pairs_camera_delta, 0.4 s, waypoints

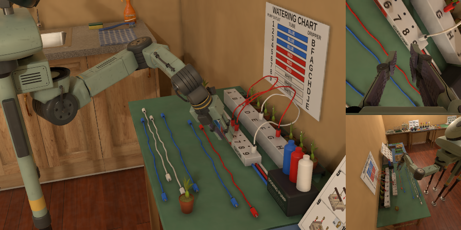R 162 60 1245, 50 64 58, 83 -16 -54, 24. Base. Camera 720, -6 -90 -44

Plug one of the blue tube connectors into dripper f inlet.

position x=+0 y=+65 z=-121 rotation rx=-15.5 ry=-20.2 rz=+2.9
